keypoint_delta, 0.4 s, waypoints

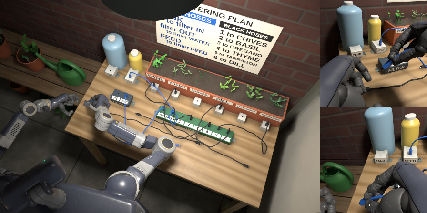R -372 1357 664, -68 67 30, 44 5 89, 0, tips 15 40 124, 24 51 125, 6 56 126, -10 42 60, -21 40 54. L -459 1379 640, 61 77 -16, -41 13 -90, 26, tips 17 -18 107, 16 -75 108, 7 -44 74, -10 -40 66, -22 -39 59. Base. Camera 2372, -1 91 42, 100 2 0

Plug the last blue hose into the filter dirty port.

R525470579573558475579559472t500504499i500499500m500497499r500500500l500500500 L515505467477528557473514556t500500500i500500500m500500500r500500500l500500499 B500500500
